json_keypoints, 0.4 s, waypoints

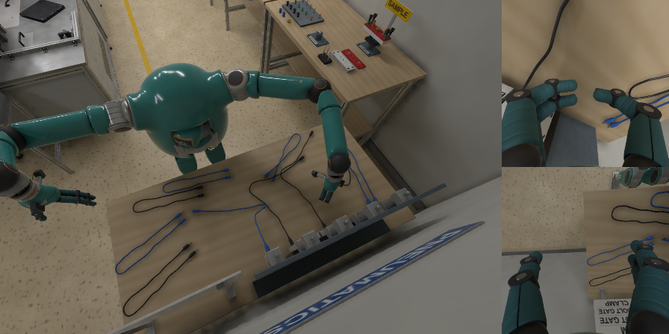R 314 -464 256, 0 0 -100, 0 100 0, 126, tips 0 -75 146, 12 74 147, -12 74 147. L 563 437 73, 13 10 -99, -59 81 0, 21, tips 0 19 129, 12 -18 131, -12 -18 131. Base. Camera 750 -22 974, -42 20 -88, 40 92 2
{"right": {"points": [314.2, -464.4, 376.1, 314.5, -537.3, 256.1, 314.5, -391.2, 256.2], "thumb": [0.0, -74.9, 145.6], "index": [11.5, 73.6, 146.7], "middle": [-11.5, 73.6, 146.7]}, "left": {"points": [548.0, 424.9, 191.7, 551.5, 453.0, 73.3, 575.4, 420.1, 73.2], "thumb": [0.0, 19.3, 129.3], "index": [11.5, -18.5, 130.7], "middle": [-11.5, -18.4, 130.9]}, "base": [0.0, 0.0, 0.000]}

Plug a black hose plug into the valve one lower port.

{"right": {"points": [315.5, -464.3, 375.7, 315.5, -537.5, 255.8, 315.5, -391.4, 255.7]}, "left": {"points": [497.1, 478.1, 191.8, 483.2, 503.1, 73.5, 521.1, 488.8, 72.9], "thumb": [0.0, 19.5, 130.4], "index": [11.5, -18.0, 130.5], "middle": [-11.5, -19.1, 130.3]}, "base": [0.1, -0.2, 0.000]}
